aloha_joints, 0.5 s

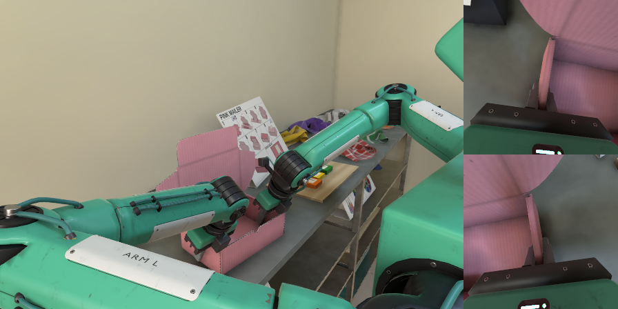R joints 106 34 -114 117 -115 67 -92, 589 -111 22, 49 2 -87, 4 -100 0, 9. L joints 100 35 -106 119 63 -77 93, 573 114 25, 48 3 -88, 6 -100 0, 10. Torso joints 495. Base. Camera 19 463 501, 73 -60 -33, -65 -76 -4
[1.746, 0.611, -1.846, 2.079, 1.092, -1.343, 1.624, 0.09, 1.853, 0.588, -1.984, 2.042, -2.015, 1.174, -1.597, 0.08, 0.495, 0.000, 0.000, 0.000]

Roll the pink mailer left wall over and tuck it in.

[1.709, 0.600, -1.883, 2.073, 1.020, -1.317, 1.659, 0.07, 1.840, 0.580, -1.997, 2.037, -2.055, 1.169, -1.573, 0.00, 0.493, 0.000, 0.000, 0.000]
